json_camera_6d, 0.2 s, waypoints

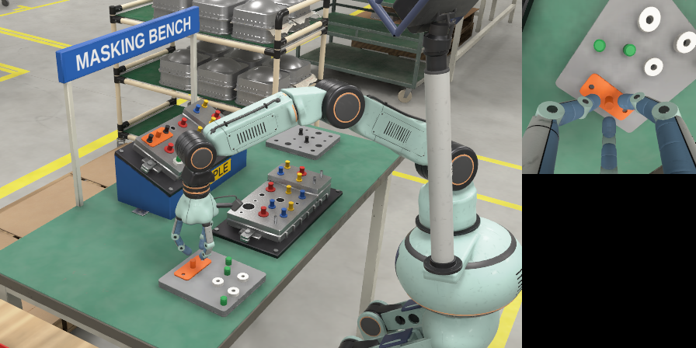R -146 173 1546, -2 88 47, -41 42 -81, 26, tips 0 -21 147, 18 11 147, -18 11 147. Base. Camera 949, 4 -88 -46
{"arm": {"position": [-0.146, 0.173, 1.546], "rotation": [0.914, 0.210, -0.348, -0.406, 0.418, -0.813], "gripper": 0.026, "thumb": [0.000, -0.021, 0.147], "index": [0.018, 0.011, 0.147], "middle": [-0.018, 0.011, 0.147]}, "base": [0.000, 0.000, 0.000]}

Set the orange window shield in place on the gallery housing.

{"arm": {"position": [-0.146, 0.173, 1.546], "rotation": [0.913, 0.212, -0.349, -0.407, 0.416, -0.813], "gripper": 0.026, "thumb": [0.000, -0.021, 0.147], "index": [0.018, 0.011, 0.147], "middle": [-0.018, 0.010, 0.147]}, "base": [0.000, 0.000, 0.001]}
